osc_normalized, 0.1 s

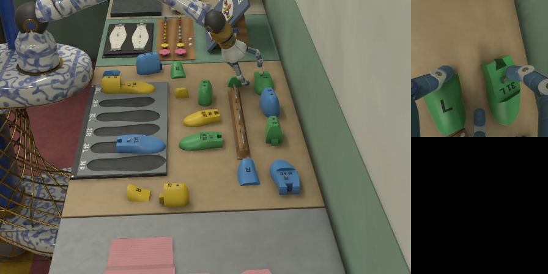R 783 -24 39, 46 21 -86, 67 -72 18, 79, tips 0 -48 147, 41 24 147, -41 24 147. Base. Camera 597 -1958 1078, 1 83 -56, 100 -3 -2

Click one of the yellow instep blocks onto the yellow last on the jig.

[0.003, 0.008, 0.052, 0.000, 0.000, 0.000, -0.12, 0.000, 0.000, 0.000, 0.000, 0.000, 0.000, 0.000, 0.000, 0.000, 0.000, 0.000, 0.000]
